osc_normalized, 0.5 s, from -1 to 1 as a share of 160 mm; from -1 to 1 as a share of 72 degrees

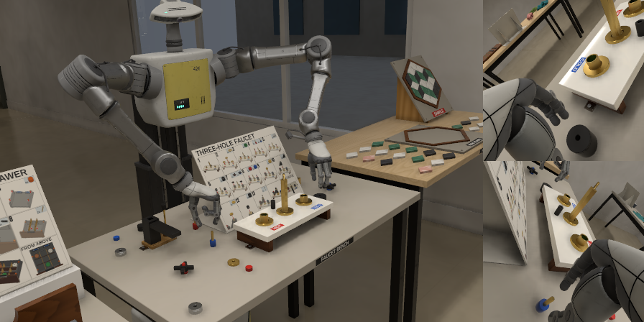R 567 -291 88, 0 0 -100, 50 86 0, 18, tips 15 26 135, 16 76 136, 7 47 79, -11 43 71. L 597 211 86, 0 0 -100, -91 41 0, 61, tips 12 -12 134, 25 -90 135, 7 -90 135, -11 -43 71. Base. Camera 1692 -1122 717, -72 63 -30, 67 74 -6

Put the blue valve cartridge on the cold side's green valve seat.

[0.034, 0.060, -0.225, 0.000, 0.000, 0.000, 0.64, 0.000, 0.000, 0.000, 0.000, 0.000, 0.000, 0.000, 0.000, 0.000, 0.000, 0.000, 0.000, 0.000, 0.000, 0.000, 0.000, 0.000, 0.000, -0.18, 0.000, 0.000, 0.000, 0.000, 0.000, 0.000, 0.000, 0.000, 0.000, 0.000, 0.000, 0.000, 0.000, 0.000, 0.000]
